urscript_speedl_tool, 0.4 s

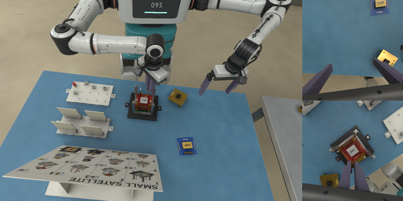R 45 625 435, 0 100 1, -65 0 76, 11. L 358 615 432, 0 100 0, -99 0 -12, 128. Base. Camera 1603, 7 86 51, 100 -8 0

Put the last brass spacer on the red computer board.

speedl(in_tool([0.001, 0.000, 0.084, 0.00, 0.00, 0.00]), a=5) # right
rq_move(255) # right
speedl(in_tool([0.000, 0.000, 0.000, 0.00, 0.00, 0.00]), a=5) # left
rq_move(0) # left
set_base([0.000, 0.000, 0.000])
